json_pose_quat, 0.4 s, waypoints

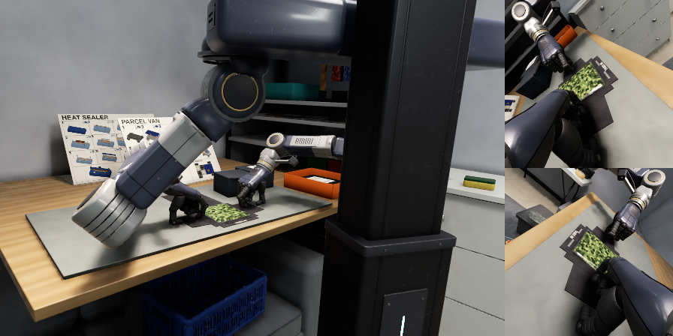R 491 34 6, -2 6 -100, -42 91 7, 25, tips 16 19 106, 16 75 108, 6 43 74, -10 40 66, -22 39 60. L 392 249 6, 3 -6 -100, -42 91 -7, 26, tips 16 -19 106, 16 -76 108, 6 -44 74, -10 -40 66, -21 -39 60. Base. Camera -546 366 363, 93 -30 -20, -30 -95 4
{"right": {"position": [0.491, 0.034, 0.006], "rotation": [0.004, 0.214, -0.976, -0.034], "gripper": 0.025, "thumb": [0.016, 0.019, 0.106], "index": [0.016, 0.075, 0.108], "middle": [0.006, 0.043, 0.074], "ring": [-0.010, 0.040, 0.066], "little": [-0.022, 0.039, 0.060]}, "left": {"position": [0.392, 0.249, 0.006], "rotation": [0.010, -0.214, 0.976, -0.033], "gripper": 0.026, "thumb": [0.016, -0.019, 0.106], "index": [0.016, -0.076, 0.108], "middle": [0.006, -0.044, 0.074], "ring": [-0.010, -0.040, 0.066], "little": [-0.021, -0.039, 0.060]}, "base": [0.000, 0.000, 0.000]}

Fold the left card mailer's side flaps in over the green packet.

{"right": {"position": [0.487, 0.041, 0.004], "rotation": [0.006, 0.214, -0.976, -0.035], "gripper": 0.026, "thumb": [0.016, 0.018, 0.107], "little": [-0.021, 0.039, 0.060]}, "left": {"position": [0.395, 0.242, 0.004], "rotation": [0.009, -0.214, 0.976, -0.035], "thumb": [0.017, -0.019, 0.106], "little": [-0.021, -0.039, 0.059]}}
